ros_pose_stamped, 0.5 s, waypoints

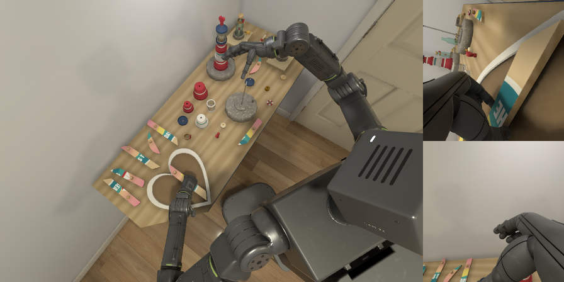R 556 -15 1268, -12 77 -62, 97 21 7, 81, tips 13 -10 103, 18 89 104, 3 90 105, -11 90 102, -24 88 86. L 349 314 861, 43 22 -88, -45 89 1, 18, tips 12 -18 104, 12 -59 105, 5 -38 54, -8 -35 48, -18 -35 44. Base. Camera 167 244 1792, 32 -13 -94, -44 -90 -3
right_pose: {position: {x: 0.5558, y: -0.0155, z: 1.2683}, orientation: {x: -0.554, y: -0.711, z: -0.297, w: 0.316}}
right_gripper: {position: 0.0806}
right_thumb: {thumb_x: 0.0125, thumb_y: -0.0104, thumb_z: 0.1033}
right_index: {index_x: 0.0177, index_y: 0.0890, index_z: 0.1043}
right_middle: {middle_x: 0.0033, middle_y: 0.0896, middle_z: 0.1053}
right_ring: {ring_x: -0.0106, ring_y: 0.0899, ring_z: 0.1022}
right_little: {little_x: -0.0236, little_y: 0.0879, little_z: 0.0858}
left_pose: {position: {x: 0.3490, y: 0.3135, z: 0.8607}, orientation: {x: -0.223, y: 0.943, z: 0.060, w: 0.240}}
left_gripper: {position: 0.0181}
left_thumb: {thumb_x: 0.0125, thumb_y: -0.0175, thumb_z: 0.1042}
left_index: {index_x: 0.0120, index_y: -0.0591, index_z: 0.1054}
left_middle: {middle_x: 0.0054, middle_y: -0.0375, middle_z: 0.0540}
left_ring: {ring_x: -0.0083, ring_y: -0.0352, ring_z: 0.0483}
left_little: {little_x: -0.0182, little_y: -0.0348, little_z: 0.0439}
base: {forward: 0.0000, left: 0.0000, turn_left: 0.000}

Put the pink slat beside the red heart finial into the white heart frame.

right_pose: {position: {x: 0.5558, y: -0.0155, z: 1.2683}, orientation: {x: -0.553, y: -0.711, z: -0.298, w: 0.316}}
left_pose: {position: {x: 0.3487, y: 0.3134, z: 0.8538}, orientation: {x: -0.220, y: 0.943, z: 0.059, w: 0.240}}
left_gripper: {position: 0.0247}
left_thumb: {thumb_x: 0.0124, thumb_y: -0.0127, thumb_z: 0.1044}
left_index: {index_x: 0.0118, index_y: -0.0647, index_z: 0.1056}
left_middle: {middle_x: 0.0054, middle_y: -0.0375, middle_z: 0.0542}
left_ring: {ring_x: -0.0084, ring_y: -0.0352, ring_z: 0.0483}
left_little: {little_x: -0.0180, little_y: -0.0346, little_z: 0.0432}
base: {forward: 0.0001, left: -0.0002, turn_left: 0.000}
